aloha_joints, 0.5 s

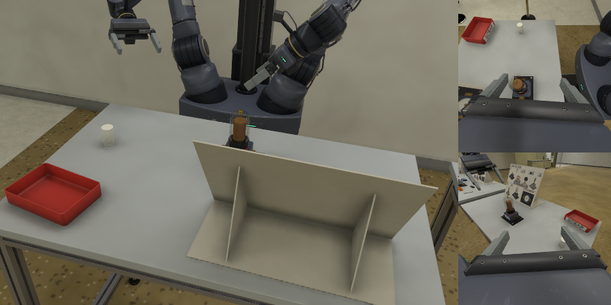R joints -7 -27 -35 125 44 52 75, 355 -272 227, 73 60 -33, 66 -75 10, 110. L joints -2 18 5 82 23 80 85, 466 100 234, -2 -70 -71, -99 10 -7, 110. Torso joints 455. Base. Camera 1467 231 668, -82 -16 -56, -22 97 5
[-0.034, 0.312, 0.083, 1.426, 0.410, 1.390, 1.487, 1.00, -0.127, -0.474, -0.614, 2.187, 0.771, 0.912, 1.307, 1.00, 0.455, 0.000, 0.000, 0.000]

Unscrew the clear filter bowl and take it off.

[-0.252, 0.515, 0.036, 1.206, 0.035, 1.436, 1.652, 1.00, -0.100, -0.272, -0.224, 2.181, 0.758, 0.553, 1.645, 1.00, 0.455, 0.000, 0.000, 0.000]
